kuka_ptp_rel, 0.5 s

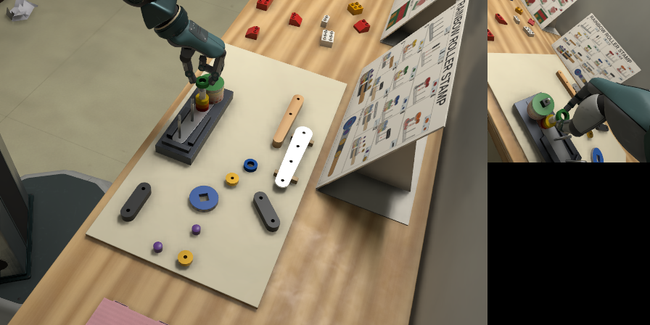R joints 15 67 127 -51 0, 443 -90 120, 0 0 -100, 96 -27 0, 13, tips 15 25 125, 15 63 126, 7 45 62. Torso joints 858. Base. Camera 289 -805 763, 22 59 -78, 97 -24 10

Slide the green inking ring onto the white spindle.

PTP_REL {A1 -0.35, A2 1.91, A3 -1.40, A4 -0.52, A5 0.03}
GRIP(0.0)
